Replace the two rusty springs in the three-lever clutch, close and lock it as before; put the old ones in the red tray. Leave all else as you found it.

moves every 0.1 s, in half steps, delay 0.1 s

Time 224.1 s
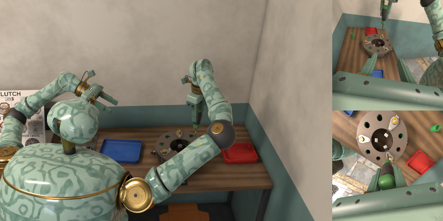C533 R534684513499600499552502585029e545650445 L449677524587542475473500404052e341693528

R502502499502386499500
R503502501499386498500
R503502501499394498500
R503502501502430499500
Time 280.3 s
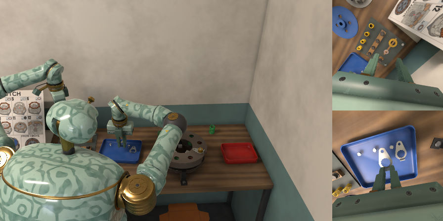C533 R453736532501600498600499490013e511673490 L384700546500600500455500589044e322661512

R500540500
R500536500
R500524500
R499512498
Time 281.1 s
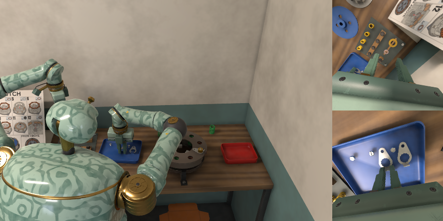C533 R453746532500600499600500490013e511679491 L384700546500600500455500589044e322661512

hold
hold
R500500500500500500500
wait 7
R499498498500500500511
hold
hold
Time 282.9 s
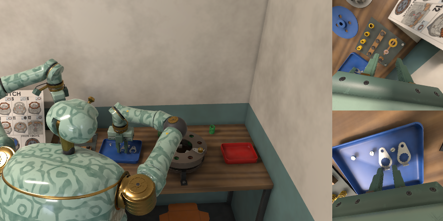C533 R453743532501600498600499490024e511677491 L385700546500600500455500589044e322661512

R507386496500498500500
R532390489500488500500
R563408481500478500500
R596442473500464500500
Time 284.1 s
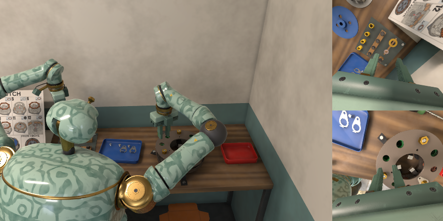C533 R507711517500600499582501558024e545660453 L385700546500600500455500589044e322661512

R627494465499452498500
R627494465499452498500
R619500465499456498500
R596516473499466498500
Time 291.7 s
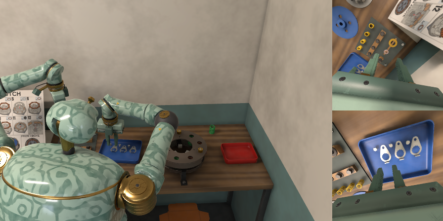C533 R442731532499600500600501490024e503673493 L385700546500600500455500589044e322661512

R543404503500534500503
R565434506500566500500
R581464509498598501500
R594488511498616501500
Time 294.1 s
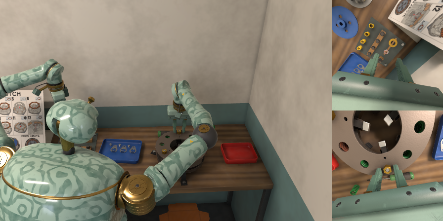C533 R519723542499600499400499493030e536674473 L385700546500600500455500589044e322661512

hold
hold
R499500498500500500470
R499500498500490500500
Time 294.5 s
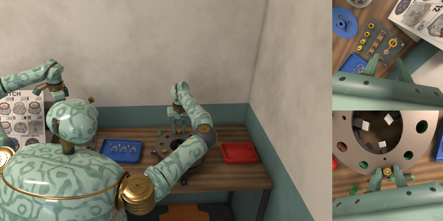C533 R519724542500600499400499493029e537675473 L385700546500600500455500589044e322661512

R499498498500450500500
R499498498500408500500
R499498498500384500500
R499498498500380500500
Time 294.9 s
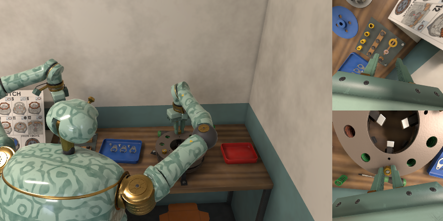C533 R519724542500600499413499450018e537674473 L385700546500600500455500589044e322661512

R497498499500380500500
R497498499500380500500
R497498499500380500500
R499498498500380500500
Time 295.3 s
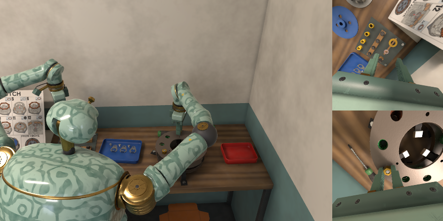C533 R519724542500600499482499402018e536671472 L385700546500600500455500589044e322661512

R499498498500380500500
R499498498500380500500
R499498498500380500500
R499498498500380500500
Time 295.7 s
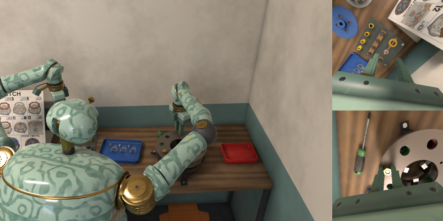C533 R519724542500600499563500423018e536669472 L385700546500600500455500589044e322661512

R499498498500380500500
R499498498500380500500
R499498498500380500500
R499498498500380500500
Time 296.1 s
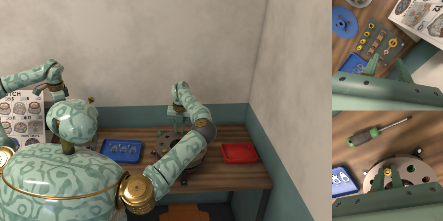C533 R519723542499600499600501498018e535668472 L385700546500600500455500589044e322661512

R499498498500380500500
R499498498500380500500
R499498498500380500500
R499498498500382500500
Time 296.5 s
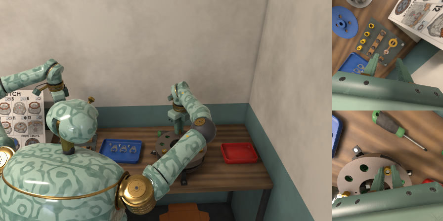C533 R519723542499600499558501582018e534666472 L385700546500600500455500589044e322661512

R499498498500380500500
R499498498500380500500
R499498498500380500500
R499498498500384500500
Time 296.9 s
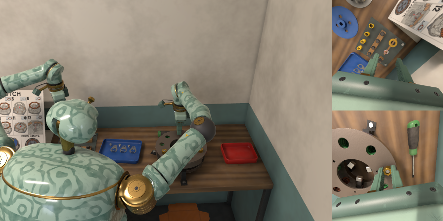C533 R519723542499600499486501599018e534665472 L385700546500600500455500589044e322661512

R499498498500398500500
R499498498500418500512
R499498498500450500500
R499498498500488500500
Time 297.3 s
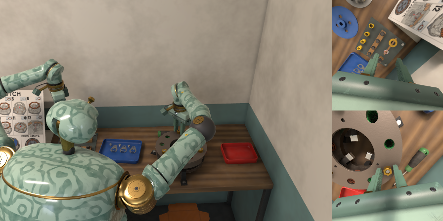C533 R519723542499600499426500567030e534664472 L385700546500600500455500589044e322661512

R499500498500544500500
R500500500500594500500
R500500500500620500500
R499498498500624500500
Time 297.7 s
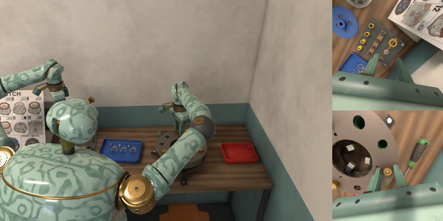C533 R519723542499600499471501596030e534665472 L385700546500600500455500589044e322661512

R499498498500624500500
R499498498500624500500
R502498499500626500500
R500498500500624500500
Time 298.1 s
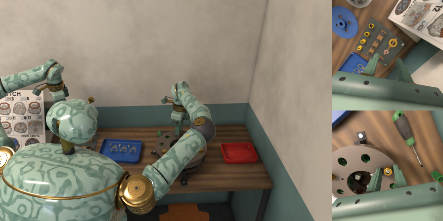C533 R519723542499600499547502588030e534666472 L385700546500600500455500589044e322661512

R499500498500624500500
R499500498499624498500
R499498498499624498500
R499498498500624500500
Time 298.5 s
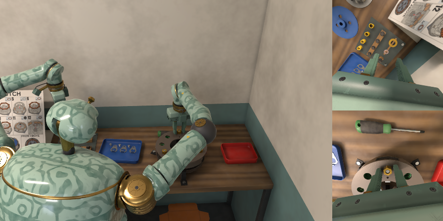C533 R519723542499600498600501507030e535668472 L385700546500600500455500589044e322661512

R499498498500624500500
R500500500500624500500
R500498500499624498500
R499498498500624500500
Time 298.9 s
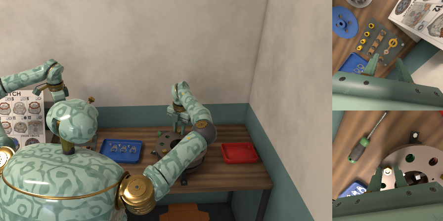C533 R519723542499600499576500435030e535669472 L385700546500600500455500589044e322661512

R499498498500624500500
R499500498500624500500
R500500500499624498500
R499500498499624498500
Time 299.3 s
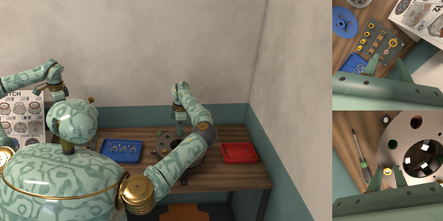C533 R519723542499600499496499400030e536671472 L385700546500600500455500589044e322661512

R499498498500624500500e501504502
R499498498500624500500
R499498498500624500500
R499500498500616500500
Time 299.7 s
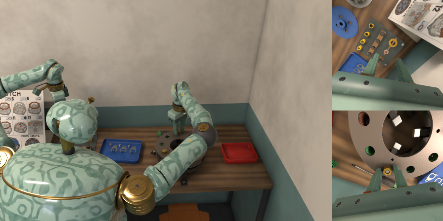C533 R519723542500600499420499441030e536673472 L385700546500600500455500589044e322661512

R500500500500576500500
R500498500
hold
hold
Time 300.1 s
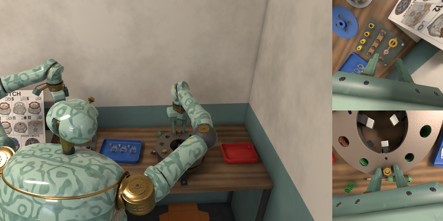C533 R519723542499600499402499481030e536674473 L385700546500600500455500589044e322661512

R499498498500498500470
R499498498500488500500
R499498498500448500500
R499498498500408500500
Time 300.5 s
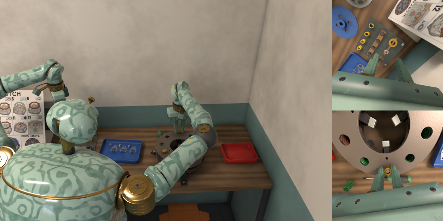C533 R519723542500600499403499474018e536674473 L385700546500600500455500589044e322661512

R499498498500388500500
R499498498500384500500
R499498498500382500500
R499498498500382500500
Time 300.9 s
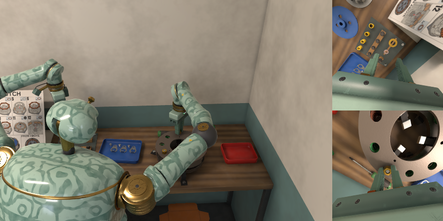C533 R519723542500600499461499408018e536672472 L385700546500600500455500589044e322661512

R499498498500384500500
R499498498500384500500
R499498498500384500500
R499498498500382500500
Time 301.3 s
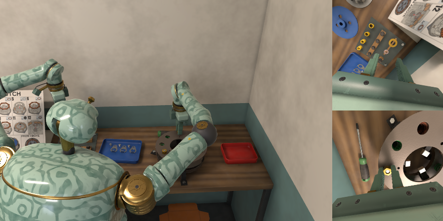C533 R519723542500600499533499405018e536670472 L385700546500600500455500589044e322661512

R499498498500382500500
R499498498500384500500
R499498498500384500500
R499498498500382500500
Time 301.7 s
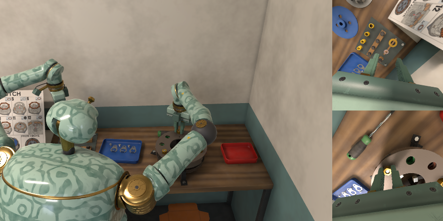C533 R519723542499600499592500462018e535668472 L385700546500600500455500589044e322661512

R499498498500382500500
R499498498500384500500
R499498498500384500500
R499498498500384500500
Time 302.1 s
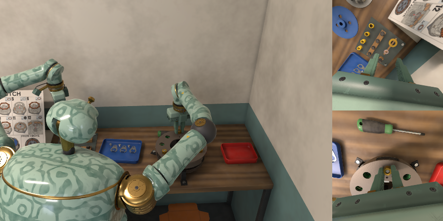C533 R519723542499600499590501544018e535667472 L385700546500600500455500589044e322661512

R499498498500382500500
R499498498500382500500
R499498498500384500500
R499498498500384500500
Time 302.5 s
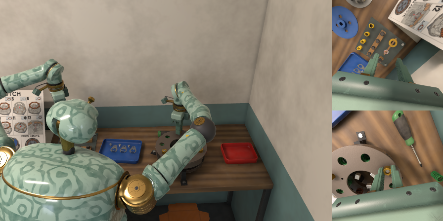C533 R519723542499600499516501599018e534665472 L385700546500600500455500589044e322661512

R499498498500382500500
R499498498500386500500
R499498498500400500500
R499498498500418500512
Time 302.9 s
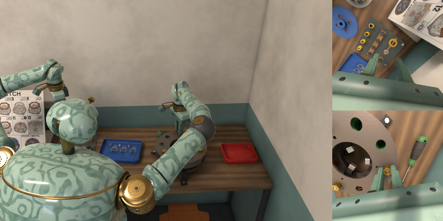C533 R519723542499600499447501585018e534665472 L385700546500600500455500589044e322661512

R499498498500450500500
R499498498500488500500
R499500498500546500500
R499500498500596500500
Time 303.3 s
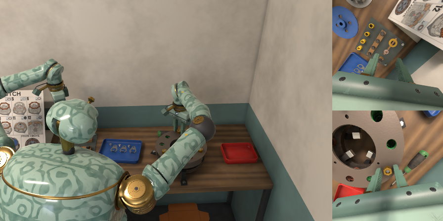C533 R519723542499600499428501569030e534664472 L385700546500600500455500589044e322661512

R499500498500620500500
R500498500500624500500
R500498500500624500500
R499498498500624500500
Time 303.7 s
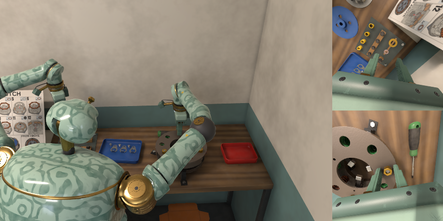C533 R519723542499600498504502600030e534665472 L385700546500600500455500589044e322661512

R499498498500624500500
R499498498500624500500
R500500500500624500500
R500500500499624498500
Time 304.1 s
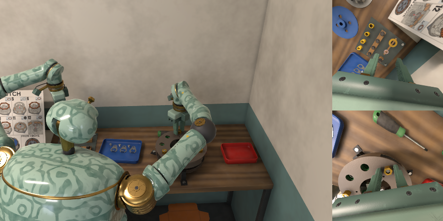C533 R519723542499600498581502559030e534666472 L385700546500600500455500589044e322661512

R499498498499624498500
R499498498500624500500
R501498497502624499500
R501500497500624500500
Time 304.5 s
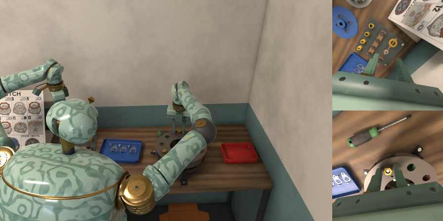C533 R519723542499600499597501474030e535668472 L384700546500600500455500589044e322661512

R499498498500624500500e500498500
R498498501500624500500
R498498501499624498500
R499498498500624500500
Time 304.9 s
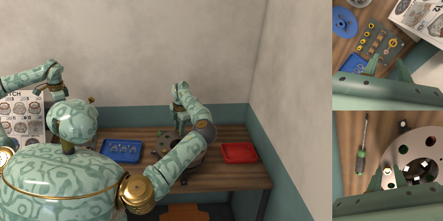C533 R519723542499600499540499408030e535669472 L384700546500600500455500589044e322661512

R499500498500624500500
R499500498500624500500
R499500498498624501500
R499498498500624500500
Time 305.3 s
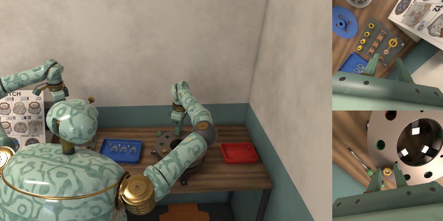C533 R519723542499600499453499412030e536671472 L385700546500600500455500589044e322661512

R499498498500624500500
R499498498500616500500
R500498500500576500500
hold
